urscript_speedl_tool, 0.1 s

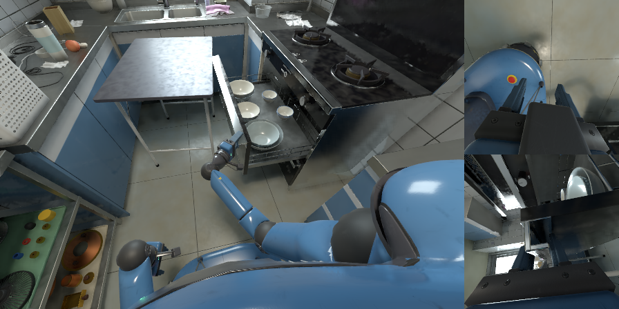R 34 583 542, 55 0 84, 0 100 0, 32. L -266 751 62, 0 100 2, 0 -2 100, 60. Base. Head -15 53. Camera 821, 0 80 60, 100 0 0

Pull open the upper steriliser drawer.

speedl(in_tool([-0.077, 0.000, -0.080, 0.00, 0.00, 0.00]), a=5) # right
rq_move(255) # right
speedl(in_tool([0.000, 0.000, 0.000, 0.00, 0.00, 0.00]), a=5) # left
rq_move(92) # left
set_base([0.000, 0.000, 0.00])
set_head([0.00, 0.00])
